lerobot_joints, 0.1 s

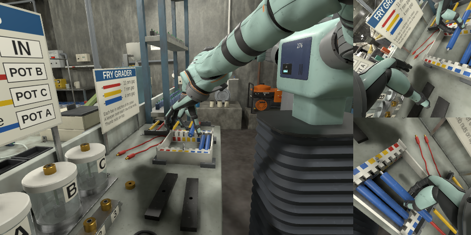R joints 86 35 -91 91 107 -83 108, 441 -40 977, -51 8 -86, 85 -14 -51, 15, tips 13 26 105, 18 53 105, 4 54 105. L joints 90 72 -100 117 -131 43 -138, 473 186 1045, 0 0 -100, -88 48 0, 81, tips 13 10 103, 18 -89 104, 3 -90 105. Torso joints 349. Base. Camera 460 731 1229, 6 -96 -26, -100 -5 -4
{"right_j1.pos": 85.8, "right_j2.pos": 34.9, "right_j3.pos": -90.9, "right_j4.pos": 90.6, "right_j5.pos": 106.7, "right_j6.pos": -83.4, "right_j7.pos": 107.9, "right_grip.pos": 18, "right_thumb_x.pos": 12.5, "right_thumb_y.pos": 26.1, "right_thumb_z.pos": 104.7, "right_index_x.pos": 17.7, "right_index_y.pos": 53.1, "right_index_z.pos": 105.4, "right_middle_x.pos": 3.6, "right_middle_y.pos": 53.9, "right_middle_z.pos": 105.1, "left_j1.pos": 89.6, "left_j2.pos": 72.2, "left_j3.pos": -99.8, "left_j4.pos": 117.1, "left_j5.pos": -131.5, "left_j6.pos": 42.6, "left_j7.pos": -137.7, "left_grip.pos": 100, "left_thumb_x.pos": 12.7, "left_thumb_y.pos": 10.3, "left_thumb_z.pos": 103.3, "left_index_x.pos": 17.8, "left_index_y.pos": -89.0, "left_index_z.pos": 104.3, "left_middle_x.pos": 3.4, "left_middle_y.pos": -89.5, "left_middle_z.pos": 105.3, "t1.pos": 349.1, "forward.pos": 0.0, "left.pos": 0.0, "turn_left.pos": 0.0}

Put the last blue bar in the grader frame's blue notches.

{"right_j1.pos": 84.5, "right_j2.pos": 30.4, "right_j3.pos": -90.9, "right_j4.pos": 86.8, "right_j5.pos": 108.5, "right_j6.pos": -83.1, "right_j7.pos": 107.5, "right_grip.pos": 0, "right_thumb_x.pos": 13.3, "right_thumb_y.pos": 32.1, "right_thumb_z.pos": 103.2, "right_index_x.pos": 17.5, "right_index_y.pos": 48.4, "right_index_z.pos": 104.0, "right_middle_x.pos": 3.4, "right_middle_y.pos": 52.5, "right_middle_z.pos": 104.5, "left_j1.pos": 89.6, "left_j2.pos": 72.1, "left_j3.pos": -99.7, "left_j4.pos": 117.1, "left_j5.pos": -131.5, "left_j6.pos": 42.6, "left_j7.pos": -137.7, "left_grip.pos": 100, "left_thumb_x.pos": 12.7, "left_thumb_y.pos": 10.3, "left_thumb_z.pos": 103.3, "left_index_x.pos": 17.8, "left_index_y.pos": -89.0, "left_index_z.pos": 104.3, "left_middle_x.pos": 3.4, "left_middle_y.pos": -89.5, "left_middle_z.pos": 105.3, "t1.pos": 349.1, "forward.pos": 0.0, "left.pos": -0.1, "turn_left.pos": 0.0}
